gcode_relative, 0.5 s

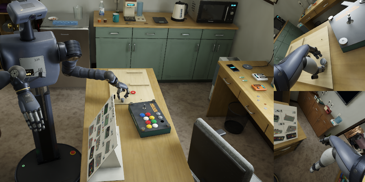R 500 -34 353, 0 0 -100, 97 26 0, 96, tips 15 -12 123, 21 106 124, 4 106 125, -13 107 122, -28 104 102. L 60 567 51, 0 -1 -100, 12 -99 1, 34, tips 15 -22 125, 24 -72 125, 6 -71 125, -10 -40 66, -22 -39 60. Base. Camera 1470 -32 1130, -74 38 -55, 41 91 7

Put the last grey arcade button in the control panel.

T2 G91 G1 X1.5 Y1.0 Z-12.2 A0.4 B-0.2 C0.5 S19.9
T2 M100 (thumb) -0.8 -2.6 0.1
T2 M100 (index) 0.0 7.2 0.1
T2 M100 (middle) 0.0 7.3 0.0
